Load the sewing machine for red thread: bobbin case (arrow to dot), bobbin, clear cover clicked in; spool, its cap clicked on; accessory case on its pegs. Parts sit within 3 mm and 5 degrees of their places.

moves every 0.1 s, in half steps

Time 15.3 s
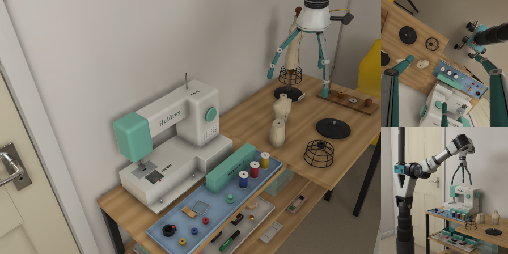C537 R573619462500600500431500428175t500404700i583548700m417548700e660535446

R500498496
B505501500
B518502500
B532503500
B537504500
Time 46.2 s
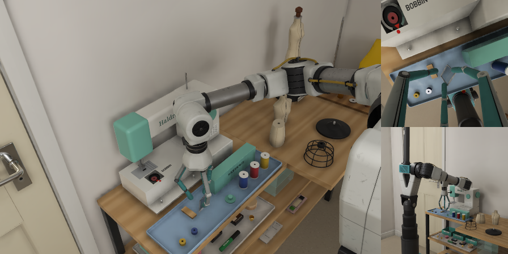C537 R494700426499600500600501490042t500474700i525513700m475514700e572622468

R531512485i489498497m512497497
R533516486
R534520488i488498497m512498497
R530524489i487498497m513498497
R526528491
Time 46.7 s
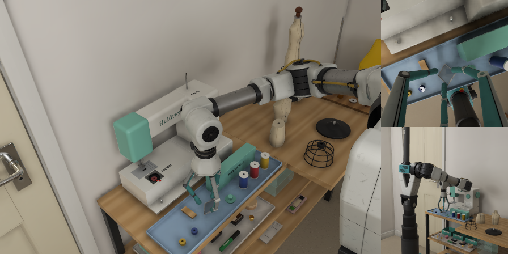C537 R500704424500600500600500490042t500474700i525513700m475513700e576624469

R518528493i486498497m514498497
R512526495
R506520496i485498497m515497497
R504514496t500495500i489501497m511500497
Rt500491500i494504498m506503497
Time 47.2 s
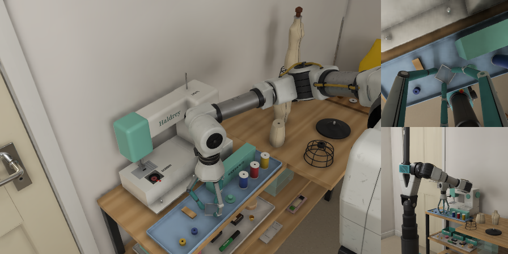C537 R502708424500600500600500490045t500471700i525514700m475514700e578626469

Ri495504498m505504497
Ri496503498m504503498
hold
Ri497501499m503501499
R498498498i498500500m502500500
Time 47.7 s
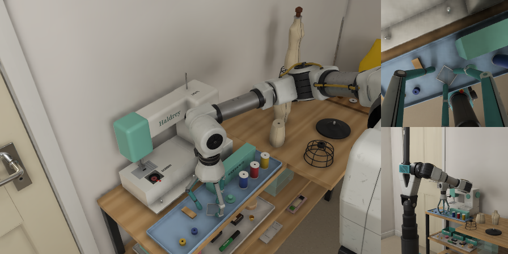C537 R503709424500600500600500490052t500465700i525519698m475518698e578626469

R490498498i499499500m501500500
R482498499i500499500m500499500
R482498499i501499500m499499500
R486498499i503499500m497499501
Ri504500501m496500501
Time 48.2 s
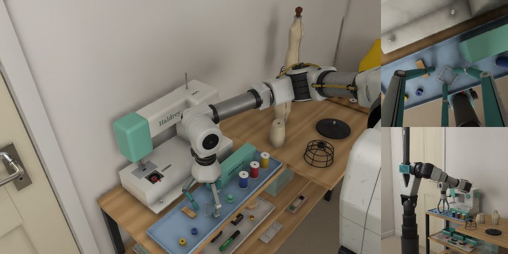C537 R500709424500600500600500490053t500465700i527517699m473517699e576626468

Rm496500501
Ri502500501
hold
R500498498
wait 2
R496498498
R494500498
hold
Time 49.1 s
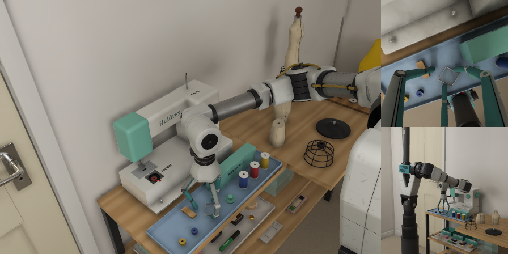C537 R499709424500600500600500490057t500465700i530518700m470517699e576626468

Rt500503500i497498500m502499500
Rt500509500i492496500m507496500
Rt500512500i489494500m510494500
Rt500502499i497498499m502499499
Rt500505499i490495498m509495498
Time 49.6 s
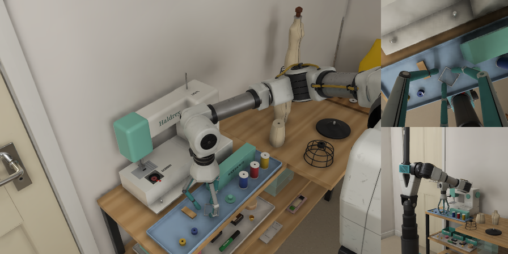C537 R499709424500600500600500490041t500476700i525514700m474513700e575626468

Rt500509497i485492495m515493496
Rt500511498i483492496m517492496
Rt500506498i483494495
hold
hold
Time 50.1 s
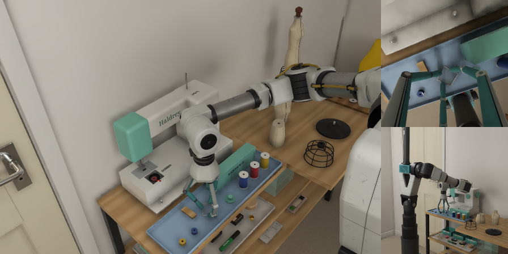C537 R499709424500600500600500490032t500485696i524508699m474510699e575627468

R500486498500498502500
R500470498500494502500
R500452498500472500500m517496496
R500440498500446500500
R496436500502420500500
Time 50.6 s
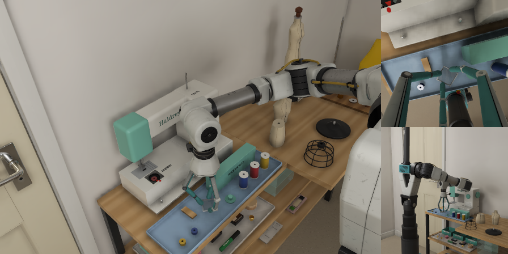C537 R499703424500600500600500502032t500485696i524508699m474509699e575624469

R492438500502404500500
R484446503502394500500
R476456503500392500500
R466466508500390500500
R460472508500390500500
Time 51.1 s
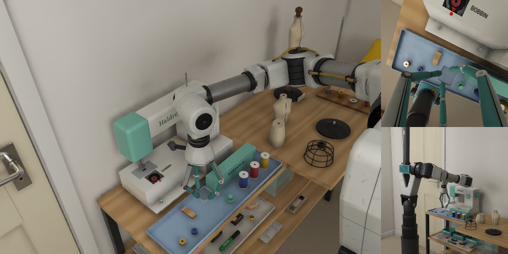C537 R495693425499600500571500570032t500485696i524508699m474509699e572615471

R454476510502390500500
R452478510502390500500
R453480512502390500500
R452480510502388500500
R451480512502388500500
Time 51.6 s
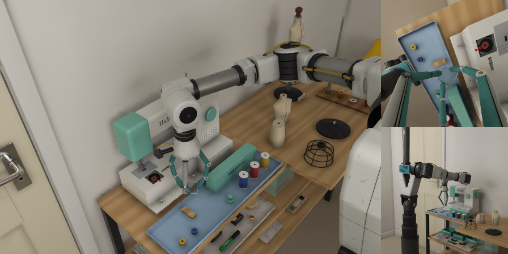C537 R486689428499600501504499600032t500485696i524508699m474509699e565610469

R447478512502388500500
R443478515502390500500
R437478521502394500500
R427482533502412500500
R420490546500436500500
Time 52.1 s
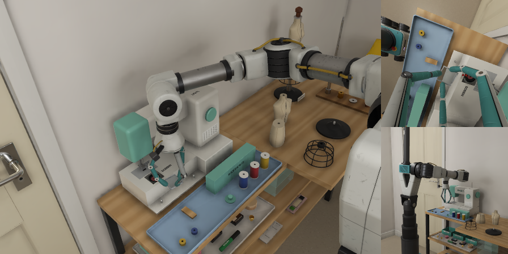C537 R475686431499600501443499582032t500485696i524508699m474509699e557605465

R415498560500464500500
R419506566
R438514555
R460518538502498502500
R481516519
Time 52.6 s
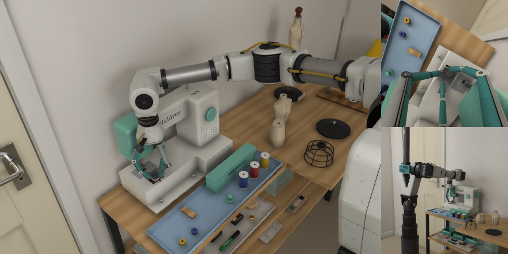C537 R461687443500600500430500572032t500485696i524508699m474509699e548605459

R492510506
hold
R500502498
hold
hold
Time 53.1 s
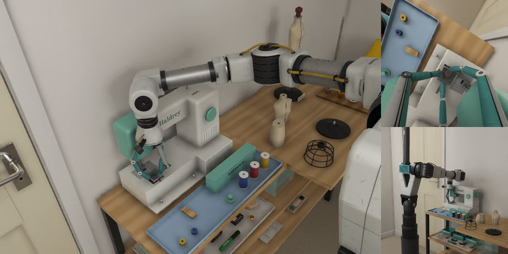C537 R459689444499600501430499572032t500485696i524508699m474509699e548605458

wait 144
R500498498
R496502498
R494504498502502502500
R496508496
R498508496
R500510498
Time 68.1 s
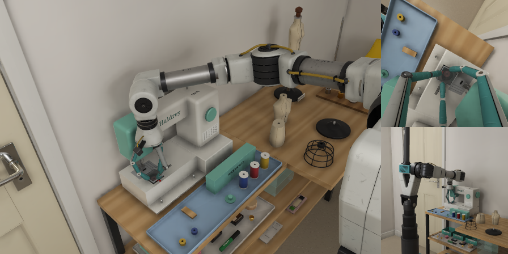C537 R459690444498600502431497572032t500485696i524508699m474509699e547606458

R500510498
hold
hold
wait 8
R502498496i484497496m517496496
R504498496t500498501i487498497m514498497
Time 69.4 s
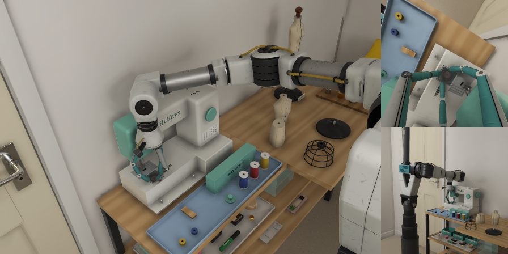C537 R459692444498600502431497572032t500485696i524507699m474508699e547607458

Rt500491502i494503499m507502499
Rt500485503i501507500m500506500
R502492496t500487502i503508500m498507500
R500486496i503507500m498506500
R502482496498498498500
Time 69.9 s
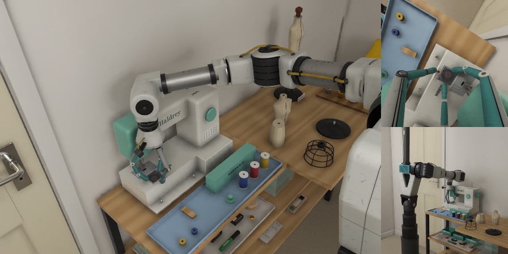C537 R459692444498600502431497572047t500470699i526515699m474515699e548606458

R504484496498494496500t500502500i498499500m502499500
Rt500504500i496497500m504498500
Rt500504500
Rt500504500i497498500m503498500
Rt500504500i497498500m503498500
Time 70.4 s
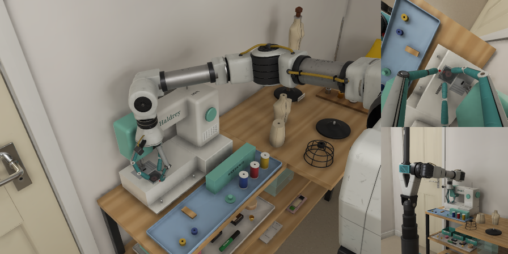C537 R460690443500600501429499570041t500474699i523514699m477514699e547606458

R500500498i497498500m503498500
Rt500503499i496498499m504497499
Rt500511497i486492496m514491496
Rt500502500i498499500m502499500
Rt500509498i489494497m511494497
